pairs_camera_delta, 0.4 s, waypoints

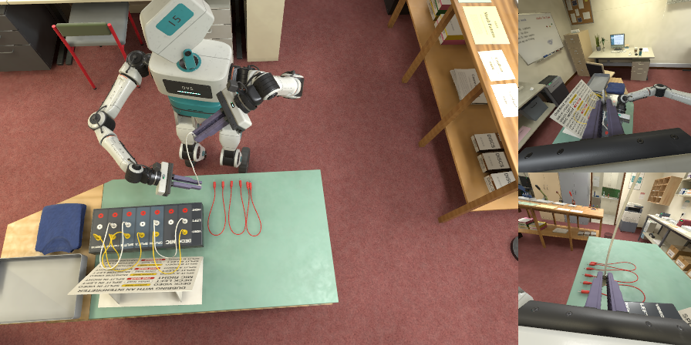R -255 53 1426, 87 19 45, -1 93 -38, 11. L -187 -113 1044, -80 50 32, -41 -85 33, 11. Base. Camera 1507, 2 -37 -93

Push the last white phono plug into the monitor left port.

R: position x=-122 y=+40 z=-46 rotation rx=-0.1 ry=+4.6 rz=+12.1 grip=-11 | L: position x=-109 y=+80 z=+42 rotation rx=+0.0 ry=-2.4 rz=-6.3 grip=-11 | base forward=+0 left=+0 turn_left=+0.0
